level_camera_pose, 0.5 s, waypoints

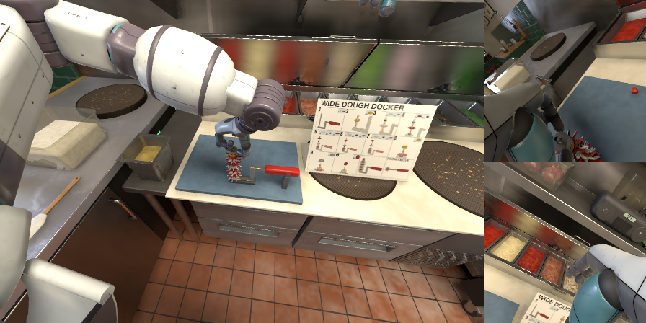R 272 40 474, 0 100 0, 25 0 97, 119, tips 21 -14 152, 30 130 154, 6 130 155. L -32 421 427, 0 100 -1, 81 -1 -59, 17, tips 24 -32 133, 25 -84 135, 9 -54 92. Base. Head 14 48. Camera 1501, 0 74 67, 100 0 0
R568510368500600500525500597119t500500500i500500500m500500500 L492605357500600499581499441017t500500500i500500500m500500500 B500500500 E500500

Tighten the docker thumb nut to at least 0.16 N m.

L491605356501600499574499433011t500496499i501507499m500499499 E500499
